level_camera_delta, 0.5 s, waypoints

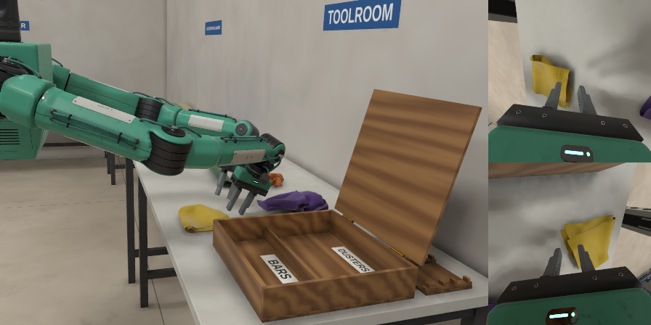R -6 473 1325, -43 90 1, -84 -40 -35, 33. L -46 460 1423, -30 90 -32, 85 40 34, 34. Base. Camera 1378, 1 24 97, 100 -4 0

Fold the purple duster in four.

R495431483510503474509 L486438516510502475509 B500500500
